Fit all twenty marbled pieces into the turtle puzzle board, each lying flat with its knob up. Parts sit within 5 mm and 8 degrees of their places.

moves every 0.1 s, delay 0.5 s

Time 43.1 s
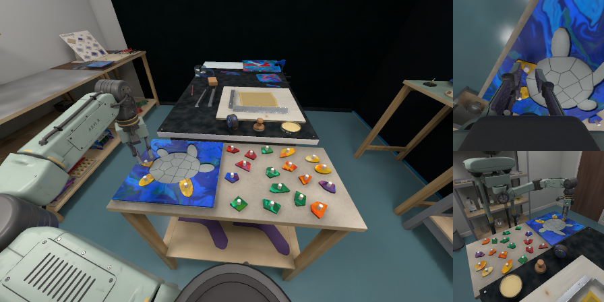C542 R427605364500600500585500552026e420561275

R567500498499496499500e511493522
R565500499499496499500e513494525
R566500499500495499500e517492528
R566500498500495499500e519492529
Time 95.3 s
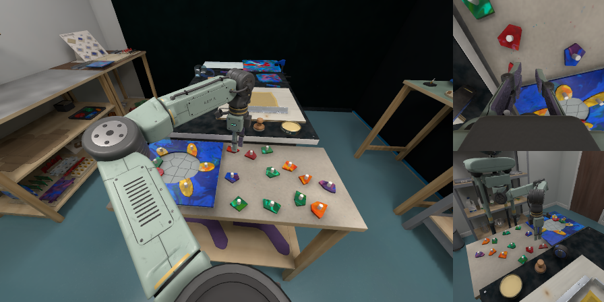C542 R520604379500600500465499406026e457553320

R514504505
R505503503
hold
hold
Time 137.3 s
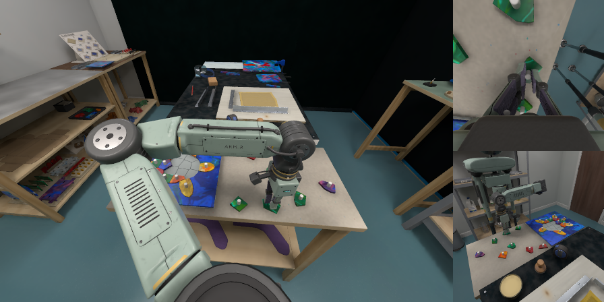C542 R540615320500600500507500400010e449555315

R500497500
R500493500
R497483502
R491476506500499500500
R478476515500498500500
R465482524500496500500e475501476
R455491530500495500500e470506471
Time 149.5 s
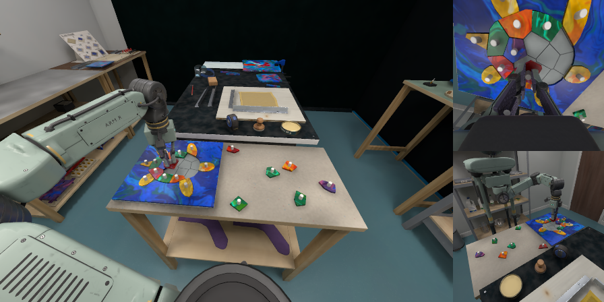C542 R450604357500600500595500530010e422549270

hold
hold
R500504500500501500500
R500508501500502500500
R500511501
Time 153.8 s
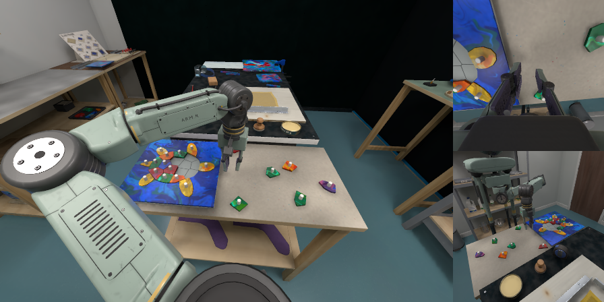C542 R515604348500600500596500471027e440549303

R564501493500516499500e554501527
R564500493500516499500e557501523
R564501493500517499500e558503519
R561502493500516499500e557504514
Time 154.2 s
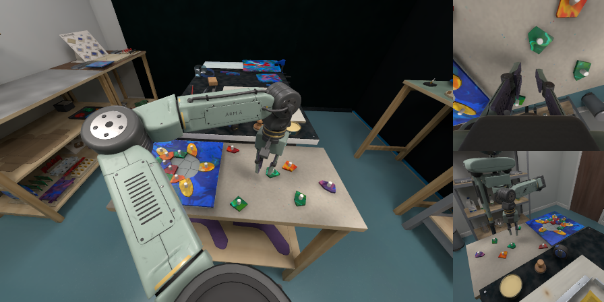C542 R543604345499600500585501448027e461547320

R553503494501514499500
R542503495501511499500
R529504497500507499500
R515504499500504500500
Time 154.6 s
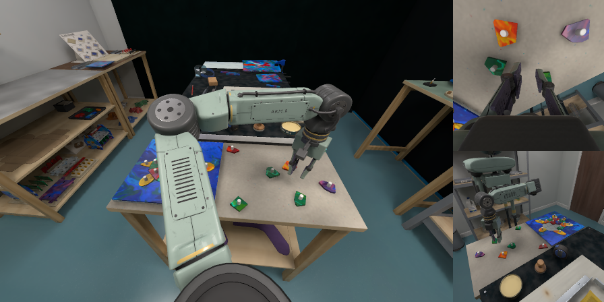C542 R571604342500600500570500429027e486548330

R505503500
R501501501
hold
hold
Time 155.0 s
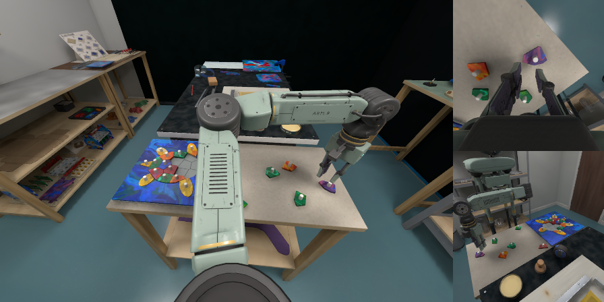C542 R593605339500600500555500416027e504550333

R500500500
hold
hold
hold
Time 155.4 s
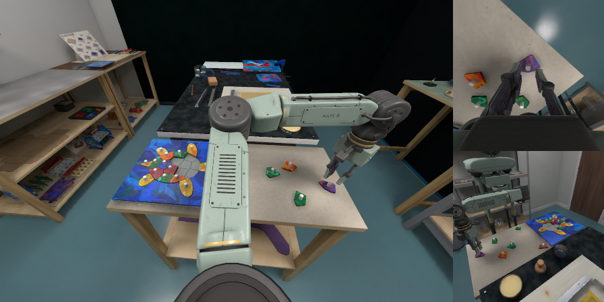C542 R595606339500600500553500415027e505551333

R500504500
R500509500
R500515500e499504501
R500518500e499506502
R500516500e499506502
R500511500500500499480
R500506500
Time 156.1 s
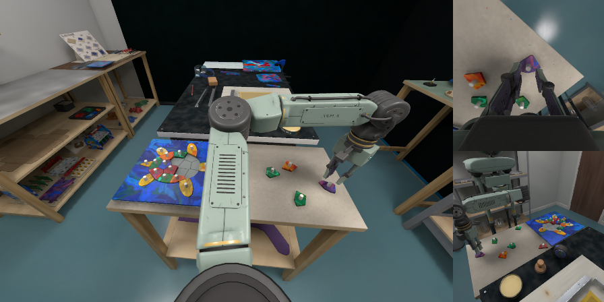C542 R595607339500600500553500415027e505552333

R500503500500500500500
hold
hold
hold
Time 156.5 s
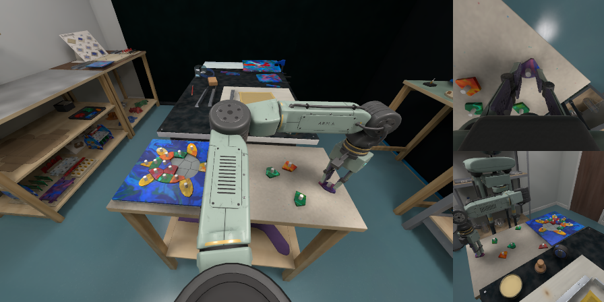C542 R595614339500600500553500415027e505554334

hold
hold
hold
hold
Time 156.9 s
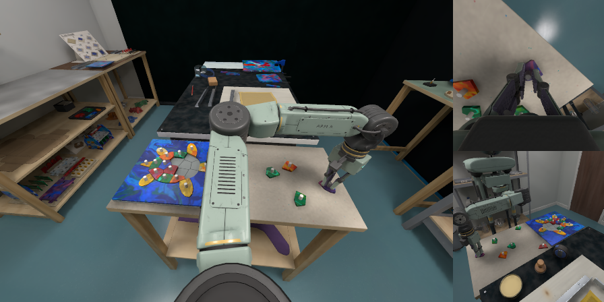C542 R595615339500600500553500415010e505555334

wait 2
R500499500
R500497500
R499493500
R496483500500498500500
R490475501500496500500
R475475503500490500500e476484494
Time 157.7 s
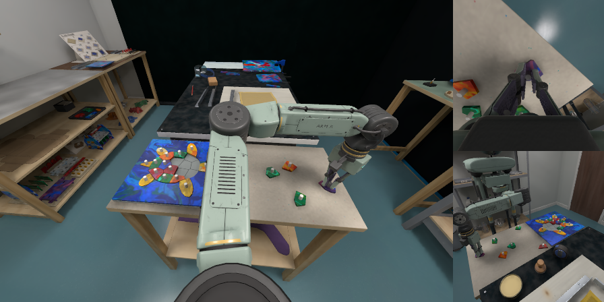C542 R595615339500600500553500415010e505555334

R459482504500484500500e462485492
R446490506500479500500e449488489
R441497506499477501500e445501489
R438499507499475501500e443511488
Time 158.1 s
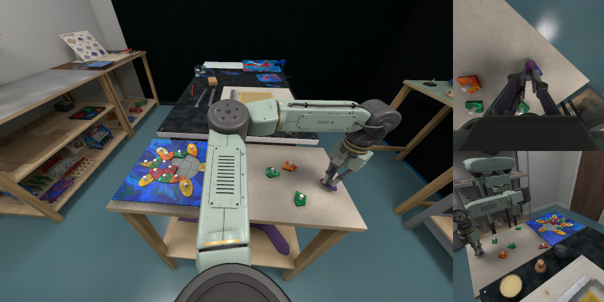C542 R593609339500600500555500417011e503552333

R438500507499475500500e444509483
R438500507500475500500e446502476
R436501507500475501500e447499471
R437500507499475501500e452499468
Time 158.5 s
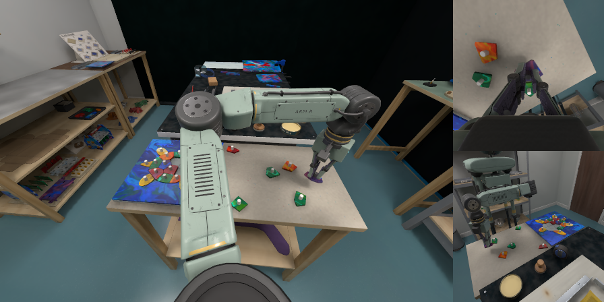C542 R572604341501600501577500436010e482548329

R438500507499475501500e455499465
R437501507499475501500e458500463
R437500507500475501500e461500461
R438500507500475500500e466501461
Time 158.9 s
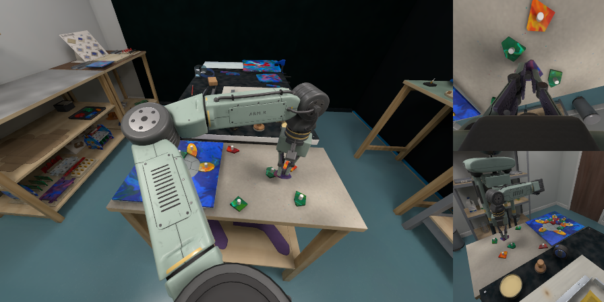C542 R546603344501600501595500468010e458550319

R437500507500475500500e470501460
R437500507500475501500e474501461
R439500507500475501500e479501464
R440501507500476501500e483501467
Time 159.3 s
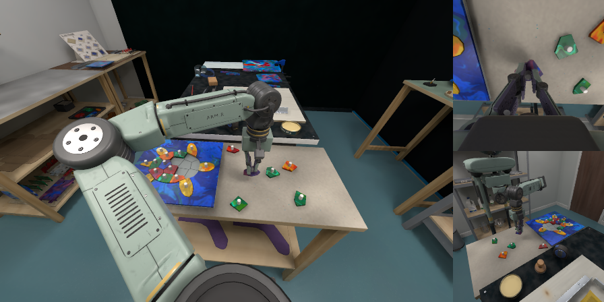C542 R516604348500600501600500509010e440550304

R443501506500478501500e486502471
R454501505500482500500e491501479
R466502504500486500500e494500485
R480503503500491501500
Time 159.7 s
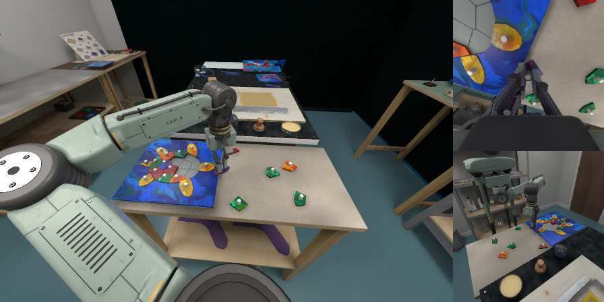C542 R489604351500600501589499545010e428551287

R490502501500496501500
R497501501
hold
hold
